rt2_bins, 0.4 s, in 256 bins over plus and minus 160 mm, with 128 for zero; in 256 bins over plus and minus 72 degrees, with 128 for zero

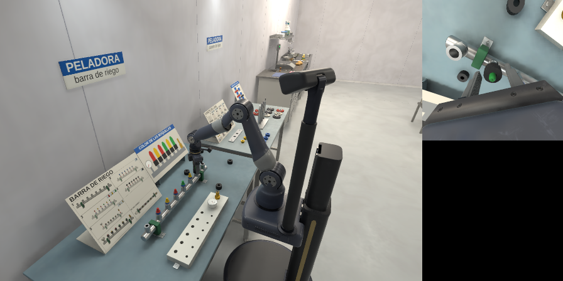R 516 -16 108, 0 0 -100, -71 70 0, 54. Base. Camera -69 985 925, 38 -80 -47, -90 -43 -1

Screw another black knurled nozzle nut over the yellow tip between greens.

0 128 128 146 128 128 128 129 128 128 128
